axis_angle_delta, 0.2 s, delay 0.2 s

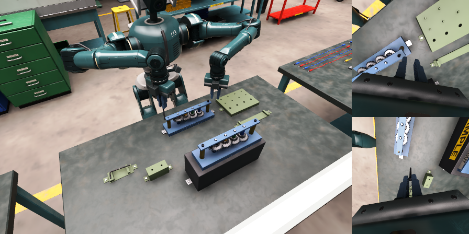R 447 -164 250, 0 -1 -100, 91 41 -1, 9. L 412 136 139, 0 2 -100, 70 71 2, 20. Base. Camera 1007 -358 779, -64 28 -72, 46 89 -6

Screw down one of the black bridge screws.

right position: -5.7 3.8 -2.2; rotation: 0.09 0.09 0.99 5.3; gripper: 0.0
left position: -2.2 -2.5 -1.0; rotation: -0.05 -0.05 1.00 8.3
base: 0.0 0.0 0.0
